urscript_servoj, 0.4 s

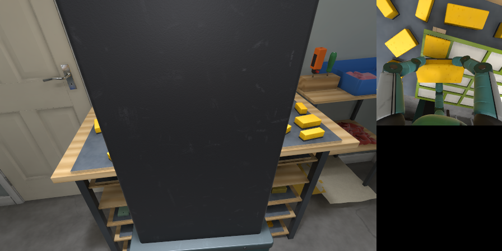R joints 0 13 104 42 -99 115, 473 79 1006, 7 5 -100, -22 -97 -6, 67, tips 0 -40 152, 34 20 152, -40 23 152. Torso joints 836. Base. Camera -343 12 1404, 83 -1 -55, -5 -100 -5
servoj([0.0027, 0.2264, 1.8080, 0.7349, -1.7210, 1.9990])
rq_move(139)
set_thumb([0.000, -0.040, 0.152])
set_index([0.034, 0.020, 0.152])
set_middle([-0.040, 0.023, 0.152])
set_torso([0.836])
set_base([0.000, 0.000, 0.0000])

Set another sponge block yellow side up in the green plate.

servoj([0.1774, 0.2955, 1.6494, 0.7246, -1.6045, 1.9829])
rq_move(164)
set_thumb([0.000, -0.038, 0.151])
set_index([0.029, 0.017, 0.150])
set_middle([-0.031, 0.017, 0.151])
